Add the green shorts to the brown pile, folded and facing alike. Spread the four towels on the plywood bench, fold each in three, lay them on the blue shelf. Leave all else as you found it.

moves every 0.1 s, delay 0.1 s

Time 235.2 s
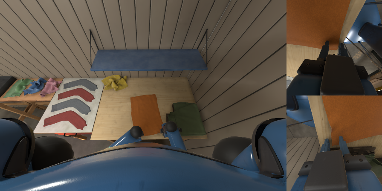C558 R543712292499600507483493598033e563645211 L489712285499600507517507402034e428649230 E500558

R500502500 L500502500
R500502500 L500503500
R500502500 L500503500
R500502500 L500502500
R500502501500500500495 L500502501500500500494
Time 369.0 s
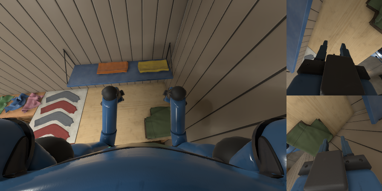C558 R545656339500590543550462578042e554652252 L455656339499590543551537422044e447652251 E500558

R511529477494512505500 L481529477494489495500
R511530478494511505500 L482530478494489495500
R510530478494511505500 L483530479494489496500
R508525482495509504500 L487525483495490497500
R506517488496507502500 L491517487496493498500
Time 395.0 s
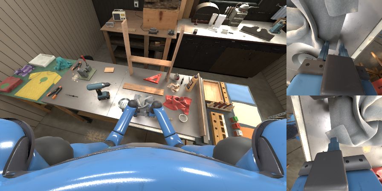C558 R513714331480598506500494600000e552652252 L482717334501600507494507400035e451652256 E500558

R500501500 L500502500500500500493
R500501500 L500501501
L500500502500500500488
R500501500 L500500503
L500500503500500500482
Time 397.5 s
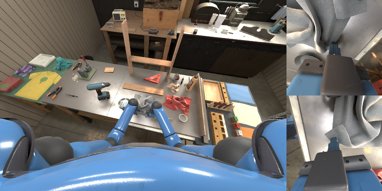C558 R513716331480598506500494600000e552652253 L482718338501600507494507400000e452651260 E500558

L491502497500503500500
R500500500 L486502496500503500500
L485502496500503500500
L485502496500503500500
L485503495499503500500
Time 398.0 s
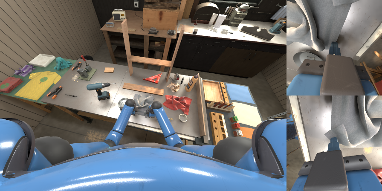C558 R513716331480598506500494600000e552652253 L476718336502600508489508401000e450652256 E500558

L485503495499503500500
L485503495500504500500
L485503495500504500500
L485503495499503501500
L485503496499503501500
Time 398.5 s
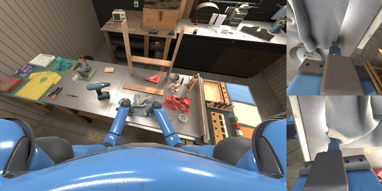C558 R513716331480598506500494600000e552652253 L467718334503600507482507402000e448652253 E500558

L485503495500503500500
L485503495500503500500
L485503495499503501500
L488503496499502501500
hold
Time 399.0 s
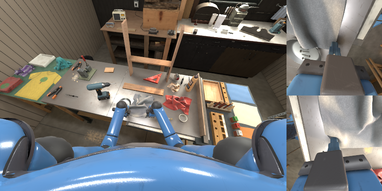C558 R513716331480598506500494600000e552652253 L461718332503600507477508403000e447652250 E500558

hold
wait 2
R500501500
hold
R499501500
R499501500499497500500
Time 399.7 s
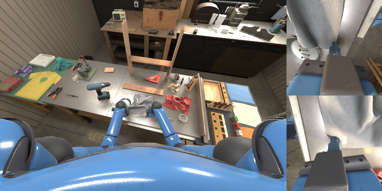C558 R513716331480598506500494600000e552652253 L460718332503600507477507403000e447652250 E500558

R500501499500493500500
R501501499500490500500
R501501498500489500500
R501501498500489500500
R501501498500489500500
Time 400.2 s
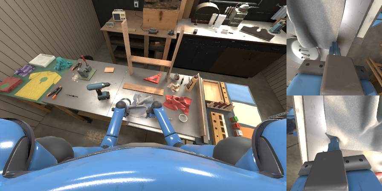C558 R513717330479598502484494599000e552652254 L460718332503600507477507403000e447652250 E500558

R501501499500489500500
R502501499500489499500
R502502498500490499500
R501502498500490500500
R501502498499489500500
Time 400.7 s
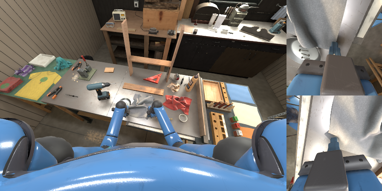C558 R514717329480598498464494593000e551652255 L460718332503600507477507403000e447652250 E500558

R502502497499489500500
R502502497500490500500 L499503499
R502502498500489500500
R502501498500489500500
R501501498500490500500
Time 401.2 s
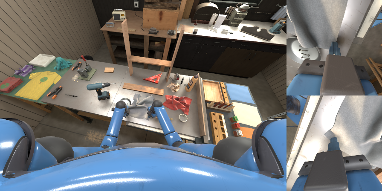C558 R515717328480598494444494582000e551652256 L460718332503600507477508403000e447652250 E500558

R501502497499489500500
R502502497499489499500
R502502498500489499500
R502502498500489500500
R502502497499490500500
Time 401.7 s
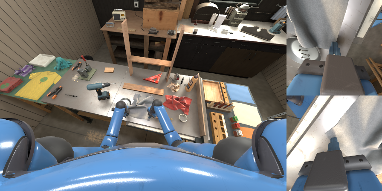C558 R516717327482598490429494570000e551652257 L460718332503600507477508403000e447652250 E500558

R502502497499490500500
R502502498500489500500
R502502498500489500500
R502502497500489499500
R502501497499489499500
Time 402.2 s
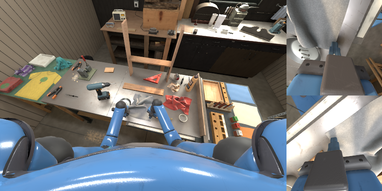C558 R517717326484598487416494554000e550651258 L460718332503600507477508403000e447652250 E500558

R501502498499492500500
hold
R500502499500499500500
hold
hold
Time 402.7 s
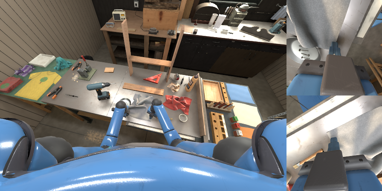C558 R517717325486598485411494546000e550651259 L460718332503600507477508403000e447652250 E500558

R500498500500502499510 L499499499500501500510
R499495500501505498509 L499496499
R498493499502510497500 L500494500499500501500
R498492498502515496510 L501493500499500501515
R498494497502517497500 L501494500
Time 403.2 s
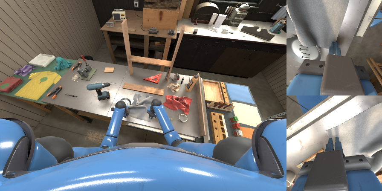C558 R517715324488599489417496555008e551652256 L460716332502600506477507403013e447652249 E500558

R498496497502517497509 L500496500500501500504
R499497498501517497500 L500497501
R498497498501517497503 L501497501499500500503
R498497498502517497500 L501498501
R498498498502517498504 L500498501500501500504
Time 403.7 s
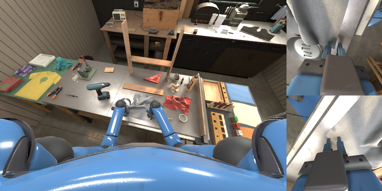C558 R516713323492600495439499579020e552652252 L461714332502600506476506403022e447652250 E500558

R498499497501517498500 L500498501500501500500
R498498497501517497503
R498498498501517498500
R498500497501517498500 L501499501500500500505
R499501497501517498500 L501500501
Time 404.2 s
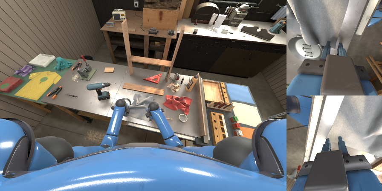C558 R515712322495600500469498595027e553652250 L461713333502600505475506403031e447652251 E500558

R499500498501517498504
R498501497501518499500 L500501500
R498502497501518499500 L500501500
R499503497501517499500 L500502500
R499504497501517499503 L500503500499500500503
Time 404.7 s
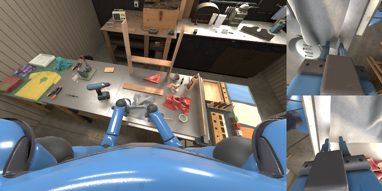C558 R514713321499600503502497600031e553652248 L461714333502600505475506403031e447652251 E500558

R498507497501516499500 L501506500
R498509498501514499500 L501508500
R499509499501508499500 L500508500
R500508499 L500507500
L500504500
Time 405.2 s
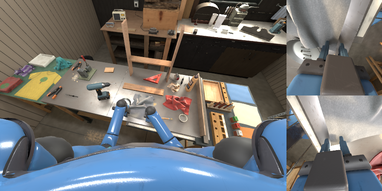C558 R514717319501600505525495597034e553652248 L461718333502600504475505403034e448652252 E500558

hold
R500500500
hold
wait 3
R500501501
hold
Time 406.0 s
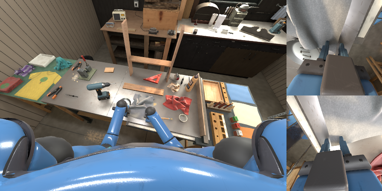C558 R514718320501600505525495597034e553652248 L461718333502600505475505403034e448652252 E500558

hold
R500500500
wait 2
R500502500
L500502499
hold
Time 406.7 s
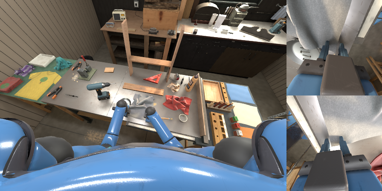C558 R514718320501600505525495597034e553652248 L461718333502600505475505403034e448652252 E500558

R500502500
R500503500
L500502500
hold
R500502501499500501494 L500502500500500500494
R500503502 L500502501
R501503502499500500490 L500502502499500500489
R501502503 L501502503
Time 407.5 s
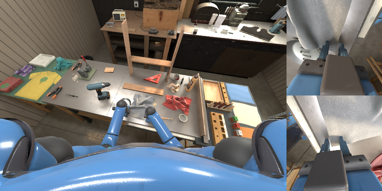C558 R513718320501600505525495597034e553652249 L461718334502600506475506403029e448652253 E500558

R501503503500500500490 L501502502499500500493
R501503502 L500502503
R501503502499500500492 L500502502500500500495
R501503503 L501502503
R501503502499500500497 L501502503499500501496
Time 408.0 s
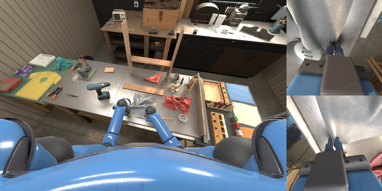C558 R514718322501600505525495597010e552652250 L461718335502600505475506403012e448652254 E500558

R502503502
R502503502 L500502503500500500495
R501503503 L500502503
L501503502
hold
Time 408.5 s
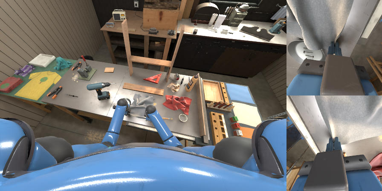C558 R514718323501600505525495597006e552652251 L462718336501600505475505403003e448652255 E500558

R501502501 L500503501
hold
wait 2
R502495501 L501495501
R504485502501500500500 L504485502501500500500
R506474504503500499500 L506474504502500499500
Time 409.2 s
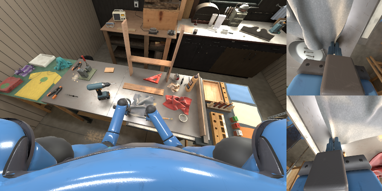C558 R515716323501600505525495597006e553652250 L462716336501600505475506403003e448652255 E500558

R507466505503500499500 L508467505503500499500
R508464507504500498500 L509464507504500499500
R509464510506501498500 L509464510506500498500
R509465513507501498500 L509464513507500498500
R509465515507500498500 L509465514507500498500
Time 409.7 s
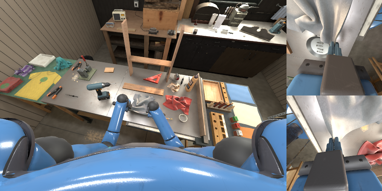C558 R520696328504599515525484595006e553652249 L467695341504599515475516404003e449652256 E500558

R509465516508499498500 L509466516508500498500
R509466516508500497500 L509465517508500498500
R508466517508500497500 L508465516508500498500
R508465517509500498500 L508465515509500498500
R508465517509499498500 L507465516509499497500
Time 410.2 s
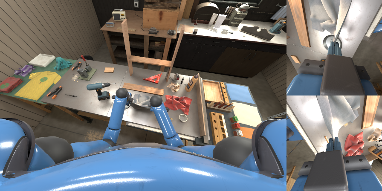C558 R524678336507595529524470592006e551652253 L471678349507596528476529407003e450651260 E500558

R507465518509499497500 L507466517509499497500
R506465519509499497500 L506466517509499498500
R506466519509499498500 L506466517509499498500
R506466519509499498500 L506465516509499498500
R506465518509499498500 L505465515510498498500
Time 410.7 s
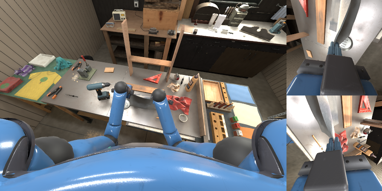C558 R528659346510589545520454586006e548651260 L475659358511589544479545413003e452649268 E500558

R506464517509498498500 L504464514510498498500
R505463516510497498500 L504464512510498498500
R504463515510497498500 L503463510510497498500
R504463515510497498500 L503462508510496498500
R503462514510496498500 L502462506510495498500
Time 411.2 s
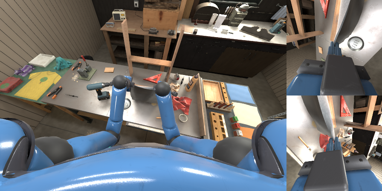C558 R530636356510578562514437576006e545649269 L477636365511578562486563423003e455647275 E500558

R503462513510495498500 L501462505510495498500
R501462513510495498500 L500462503510495499500
R500462513509494499500 L499462501510494499500
R498462512509493499500 L497462500509493499500
R497463511509493499500 L496463499508493499500
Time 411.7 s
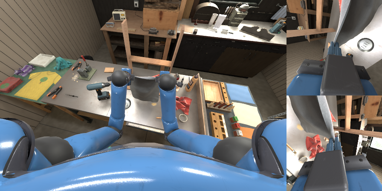C558 R531617363505567574505425566006e542645280 L477618367506566575494575434003e459644281 E500558

R497470509507495500495 L496470498507494500500
R498478506505496500500 L497479498505496500500
R499488503 L499488499503498500500
hold
hold
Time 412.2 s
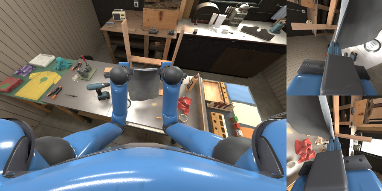C558 R530605367500559581500419559004e541642286 L476605366500559581500581441003e462642285 E500558

R500500499501500500500
hold
hold
hold
hold
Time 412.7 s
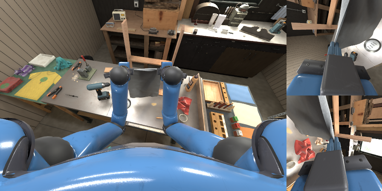C558 R530606367500559581500419559004e541642285 L476606366500559581500581441003e462642285 E500558

hold
hold
hold
hold
hold
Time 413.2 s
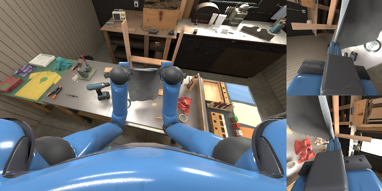C558 R530606367500559581500419559004e541642285 L476606366500559581500581441003e462642285 E500558

hold
hold
hold
hold
hold
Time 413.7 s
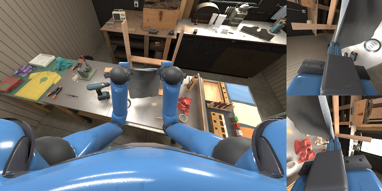C558 R530606367500559581500419559004e541642285 L476606366500559581500581441003e462642285 E500558

hold
hold
hold
hold
hold
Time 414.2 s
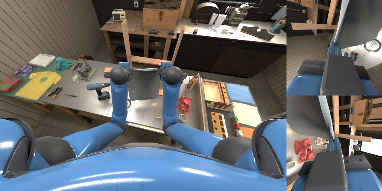C558 R530606367500559581500419559004e541642285 L476606366500559581500581441003e462642285 E500558

hold
hold
hold
hold
hold
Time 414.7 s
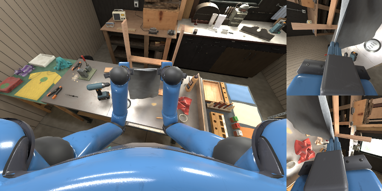C558 R530606367500559581500419559004e541642285 L476606366500559581500581441003e462642285 E500558

hold
hold
hold
hold
hold
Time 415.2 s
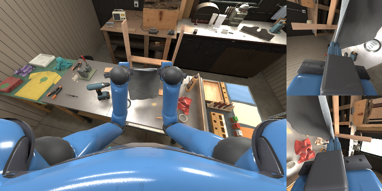C558 R530606367500559581500419559004e541642285 L476606366500559581500581441003e462642285 E500558

hold
hold
hold
hold
hold
